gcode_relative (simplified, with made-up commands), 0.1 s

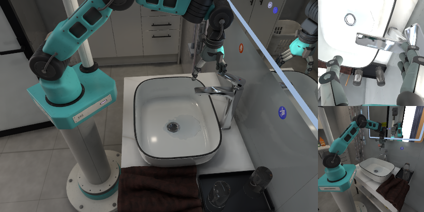R 460 389 327, 0 0 -100, 38 92 0, 99, tips 0 -58 122, 19 56 124, 0 55 124, -19 55 124. Camera 795 -212 859, -48 48 -73, 71 70 0

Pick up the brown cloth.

G91 G1 X6.6 Y-22.5 Z-5.4 A-0.1 B0.1 C3.4 S81.4
M100 (thumb) 0.0 2.8 1.1
M100 (index) 0.0 -3.3 1.1
M100 (middle) 0.0 -4.2 0.7
M100 (ring) 0.0 -4.3 0.7
